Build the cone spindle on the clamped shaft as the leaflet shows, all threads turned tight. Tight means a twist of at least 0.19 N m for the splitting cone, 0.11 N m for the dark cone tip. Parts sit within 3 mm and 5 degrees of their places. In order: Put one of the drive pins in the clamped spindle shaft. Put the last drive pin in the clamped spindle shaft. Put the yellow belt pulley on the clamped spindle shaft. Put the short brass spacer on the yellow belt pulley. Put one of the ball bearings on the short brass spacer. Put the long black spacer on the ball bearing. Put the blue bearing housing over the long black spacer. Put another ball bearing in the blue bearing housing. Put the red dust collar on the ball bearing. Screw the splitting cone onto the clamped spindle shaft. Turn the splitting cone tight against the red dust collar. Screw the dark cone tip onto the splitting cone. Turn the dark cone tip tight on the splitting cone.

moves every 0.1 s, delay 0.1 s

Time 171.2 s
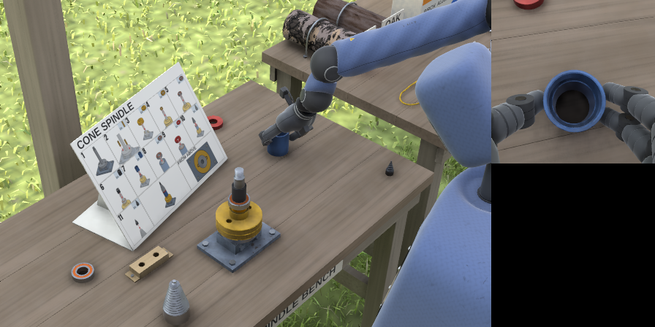C538 R525809675469581550585500553055t500461676i515538677m485539678e652695646

Rt500498501i500501501m500501501
Rt500503500i500498500m500498500
Rt500514497i500490498m500489498
Rt500525493i500482496m500481496
Rt500527491i500479495m500479495
Rt500528491i500479495m500478495
Ri500479495
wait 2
R500488498
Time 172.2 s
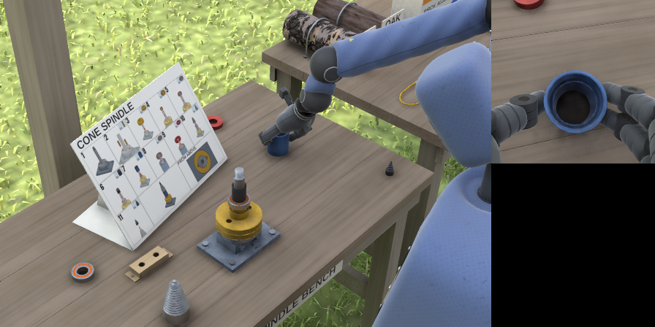C538 R525809675469581550585500553051t500463676i515536678m485537678e651695646

R499478495500499501500
R496466485500498501500
R494460473500497500500
R490458465501496500500e493481498
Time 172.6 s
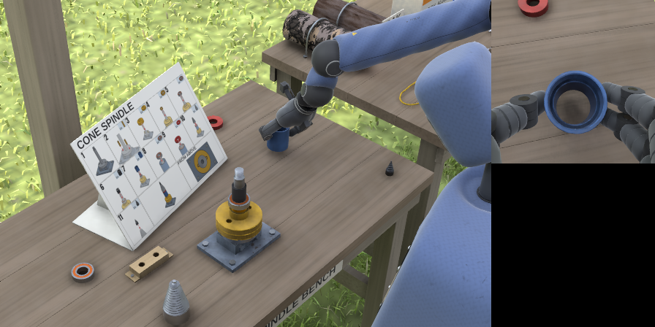C538 R524802672468581549584501555051t500463676i515537678m485538678e653693646

R489461460500496500500e491478497
R489463458500496499500
R488464456500495499500
R487464456500495500500
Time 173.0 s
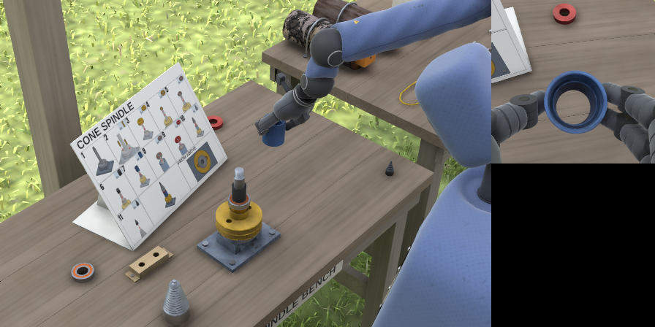C538 R520787657465581547581500559051t500463676i515537678m485538678e650684645

R488466455500496500500e483478497
R488466454500496500500e478475495
R487467454500495499500e478476495
R487469454500495499500e478476494
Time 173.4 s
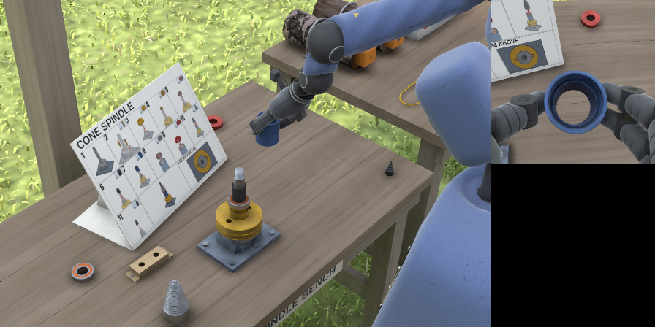C538 R515772637462581545576500565051t500463676i515537678m485538678e640671642

R487470453500495500500e476474492
R487470452500496500500e475473491
R487470452500496500500e474473489
R487471452500496500500e473473488
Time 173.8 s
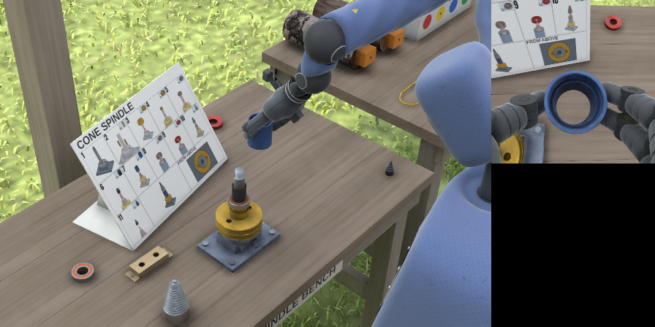C538 R510760618459581543572500570051t500463676i515537678m485538678e628659638

R487472451500495499500e472473487
R486475450500495499500e470473485
R486478451500495500500e470471481
R486482452500496500500e472458473
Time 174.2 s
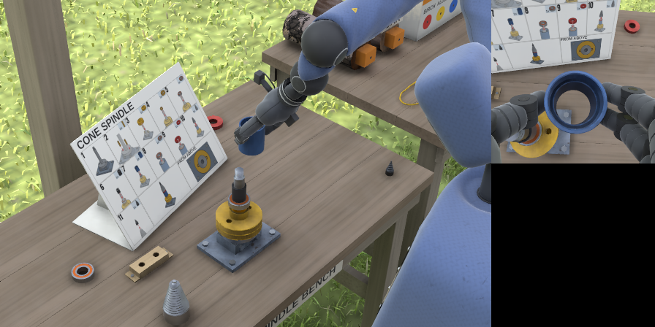C538 R505752600457581540568499574051t500463676i515537678m485538678e618649633

R489488456500496500500e475449464
R492498468500497500500e482466474
R496504481499498500500e489490490
R499506493e497504502
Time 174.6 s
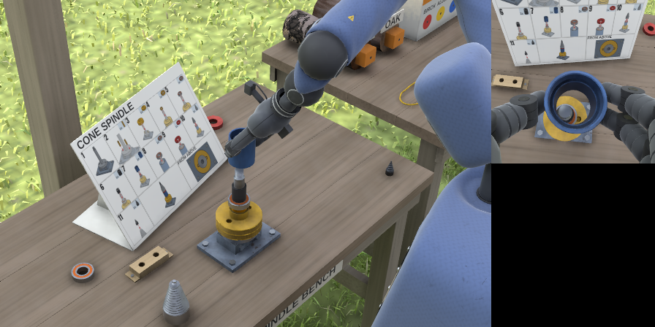C538 R500748583455580538564499577051t500463676i515537678m485538678e605631620

R500501498e502504504
Re503503503
hold
hold
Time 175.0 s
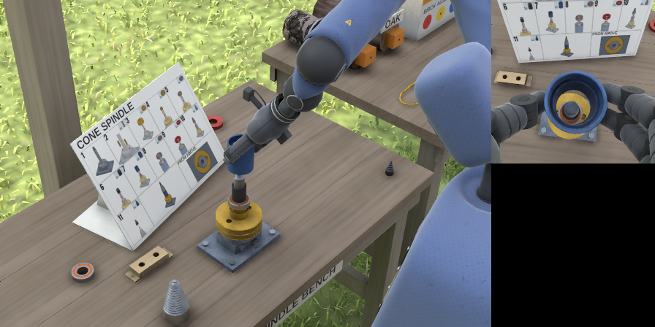C538 R500750582455581537563500578051t500463676i515537678m485538678e603631619

hold
R498501500500500498500
R497506500500500497500
R497515499
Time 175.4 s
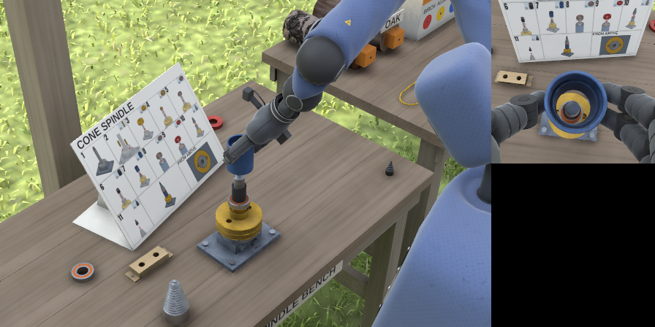C538 R499751582456582537563499578051t500463676i515537678m485538678e601632619

R499523499
R500531499e483520509
R501534498e481521508
R501532497e482522508
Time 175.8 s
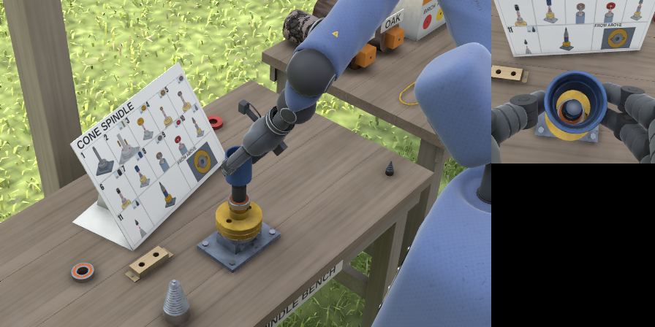C538 R498760582457582537563498578051t500463676i515537678m485538678e596636621

R501528498e485522508
R501518498e491516506
R501511498e495512505
R501507498e499510505
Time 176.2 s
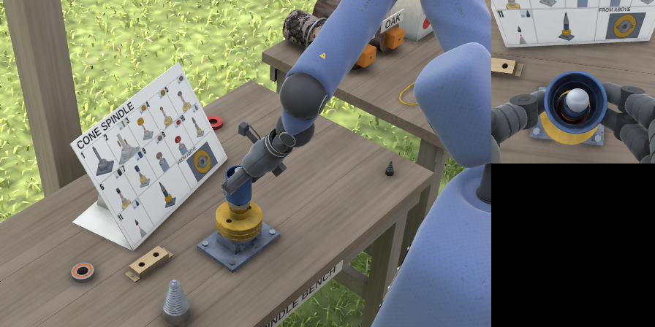C538 R498773582457582537563498578051t500463676i515537678m485538678e588644624

R501508498e497511504
R500508498e497509504
R500507498
Rt500527492m500477494
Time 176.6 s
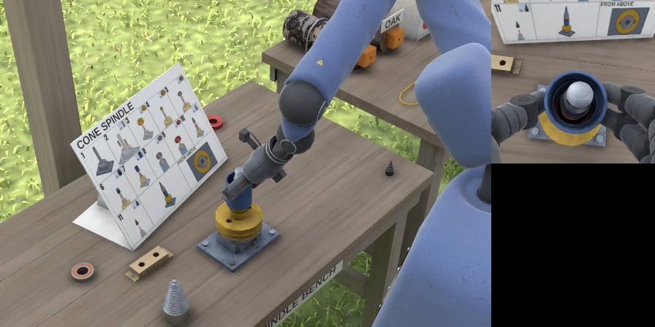C538 R499777582457582537563498578051t500463676i515537678m485538678e586646624

R500501499
hold
hold
Rt500520494i500483496m500482496
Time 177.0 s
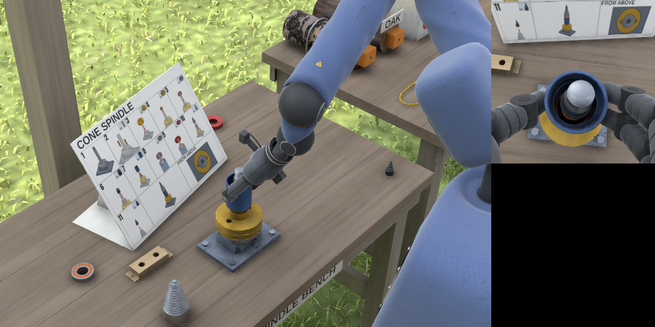C538 R499777582456582537563499578053t500463676i515538678m485538678e586647625

Rt500507499i500494499m500494499
R500499499t500499500i500501500m500501500
Rt500498500i500502500m500502500
R500499499t500497500i500503500m500503500
Rt500496500i500504500m500504500
Rt500495500
Rm500502500
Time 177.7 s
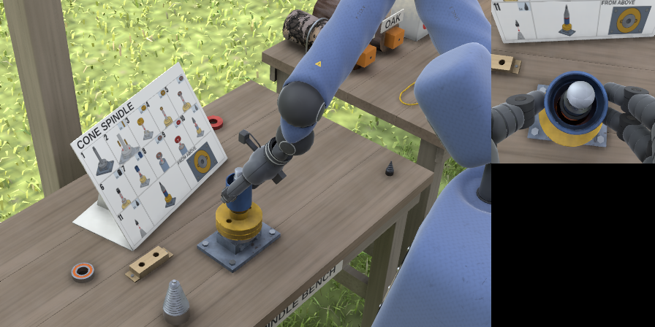C538 R498777582457582537563498578060t500459676i515541678m485542678e586647625

hold
hold
R500487499
R500473499
R498458498500499500500e527478495
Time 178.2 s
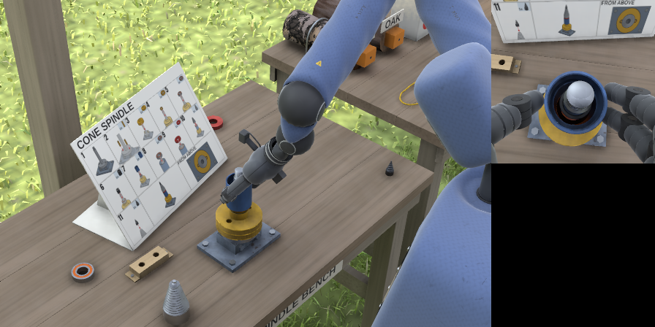C538 R499776582457582537563498578064t500456676i515542678m485543678e587646624

R493453498501498500500t500502500i500498500m500497500e527476493
R478459498501497501500t500506500i500496500m500495500e514484493
R462473498501496502500t500502500i500498500m500497500e496495496
R451491497501496502500t500507499i500494499m500494499e478505497
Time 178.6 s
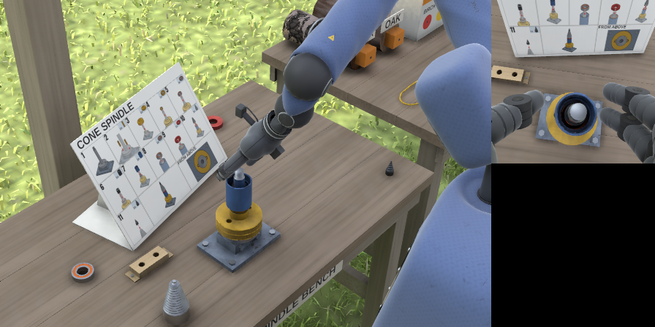C538 R495759582455582536561498579060t500458676i515541678m485541678e595636621

R447504494501496502500t500499500i500500501m500501500e467513497
R448514491501496503500t500498501i500501501e461519497
R450518488502495503500e460521497
R454522486502495503500i500501500e460523496
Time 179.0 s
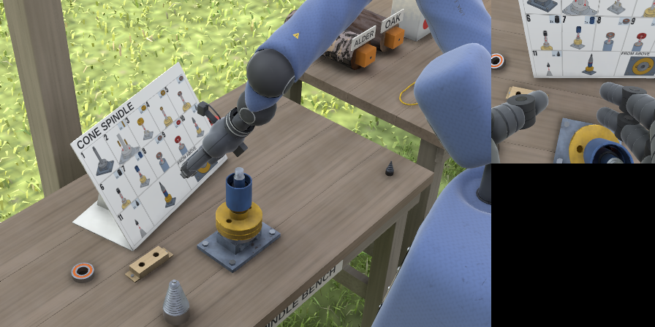C538 R471760579451580535556499583058t500459676i515540678m485540678e577641617

R455524484501495503500e460526495
R455527483501495503500e461528495
R456528482501495503500e461529494
R458530480501495504500e462530492
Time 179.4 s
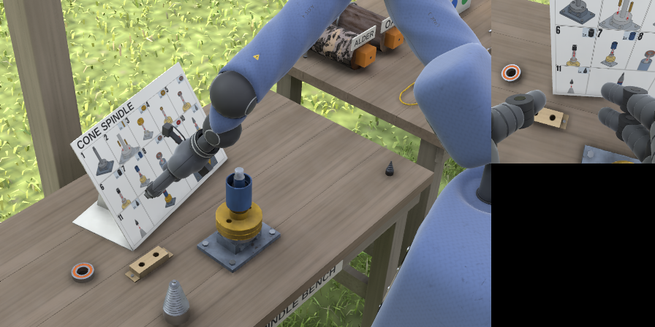C538 R452770573446578532550499587059t500458677i515540678m485540678e560651613

R460530478501495504500
R461531477501495503500
R462531476501496503500
R463533476501496503500
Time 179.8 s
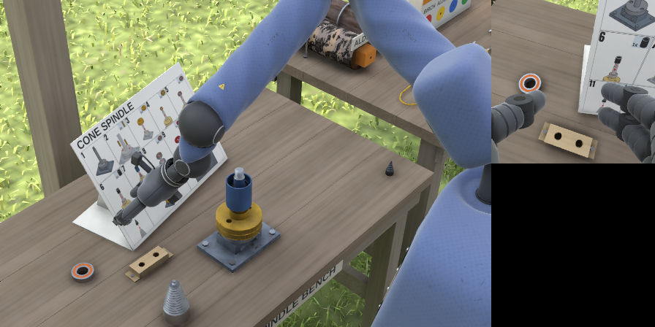C538 R434783565442576530545499590059t500458677i515540678m485540678e544662608

R465534475501495503500
R468533477501495503500e472532488
R473531478501496503500e475529488
R481524484500497503500e483525493
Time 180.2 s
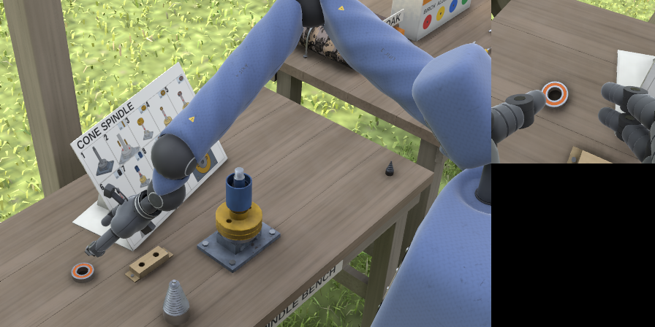C538 R421795556438574527540499592059t500458677i515540678m485540678e534672603

R488517491500498502500e491518498
R495508496
R499502498
hold
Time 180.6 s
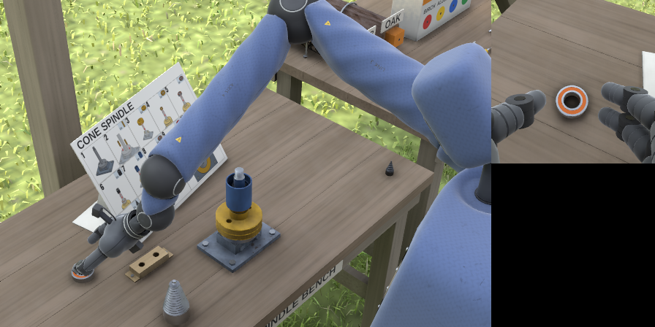C538 R415802552436572526537500593059t500458677i515540678m485540678e529678600

hold
hold
R498501499498500496500
R496502500497500492500
R494503501495500487500
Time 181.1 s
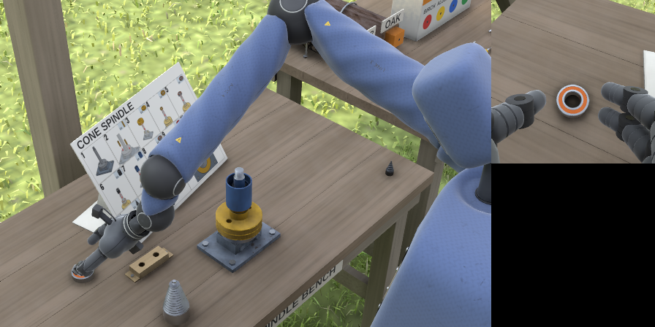C538 R415803552437573525537500593059t500458677i515540678m485540678e529678601

R493504502493500483500
R491505502493500482500
R491505502493500481500
R492506502493500481500
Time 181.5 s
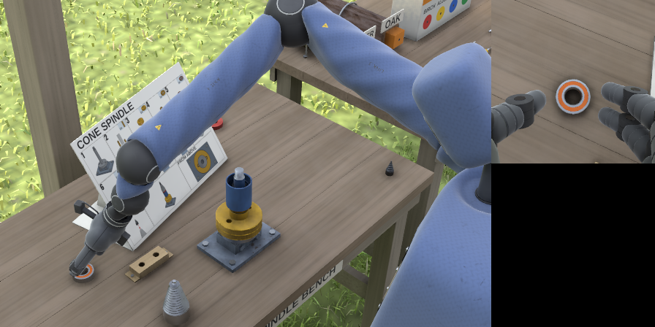C538 R412805553454587518537500593059t500458677i515540678m485540678e526679598

R492505502492500481500
R492507501492500482500
R493509501493500482500
R495512501494500484500
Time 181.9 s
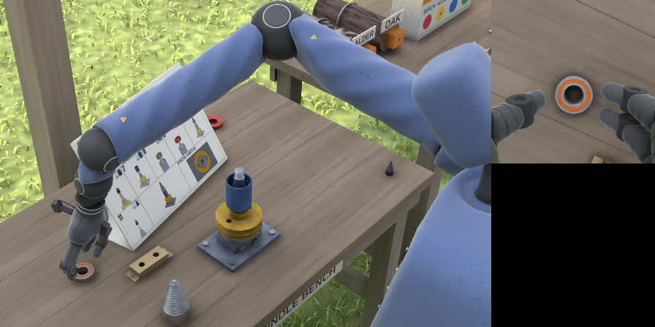C538 R409810554482598506537501593059t500458677i515540678m485540678e516685587

R496513500495500486500t500503500i500497500m500497500
R498514500497500491500t500506499i500495499m500496500
R499511498499500496500t500502500i500498500m500498500
R501505500
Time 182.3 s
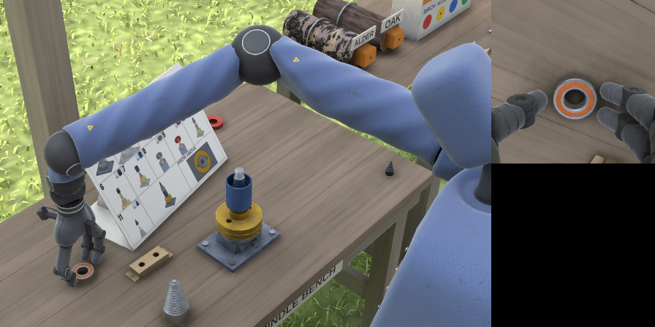C538 R408816555499600500537500593053t500462676i515537678m485538678e509691578

hold
hold
Rt500504500i500496500m500496500
R500500499t500505500i500495500m500495500
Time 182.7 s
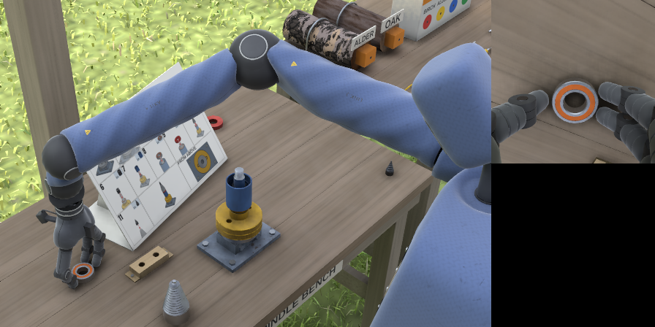C538 R408817555500600500537500593054t500461677i515537678m485538678e509691578

Rt500505500i500495500m500495500
Rt500505500i500495500m500495500
Rt500501500i500495500m500501500
Ri500499500m500501500
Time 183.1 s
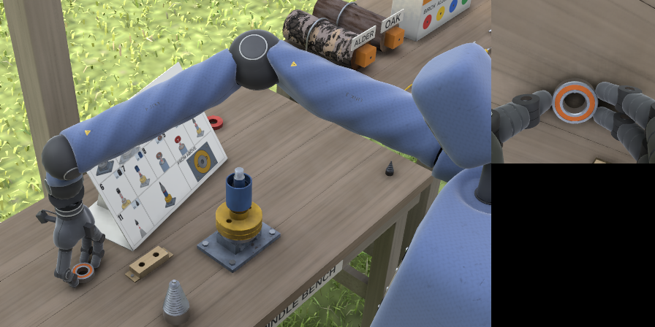C538 R408817555500600500537500593046t500465677i515533678m485535678e509691578

Rt500511497i500492498m500491498
Rt500523493i500484496m500482496
Rt500530488i500477493m500476493
Rt500529489
Rt500529489i500476493m500476493
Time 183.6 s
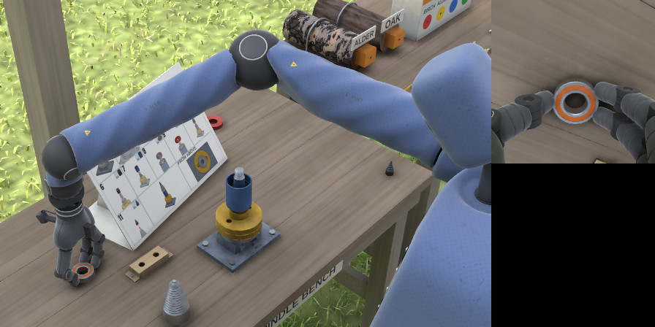C538 R408817555500600501537500593041t500469676i515532678m485533678e509692578

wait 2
R502489499
R503478500
R510466503500501500500
R518459505500502500500
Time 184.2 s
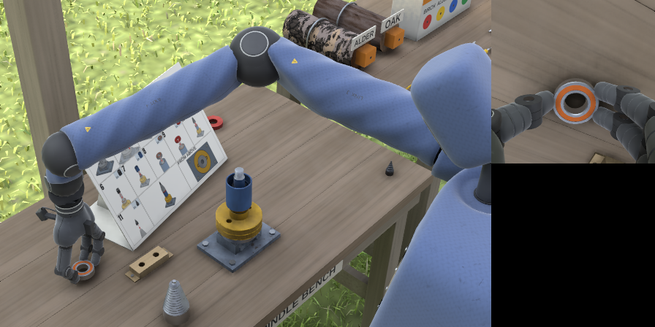C538 R409811555500600500537500593041t500469676i515532678m485533678e511686580

R527457507
R533458510499502500500
R538460512
R540463512500502499500
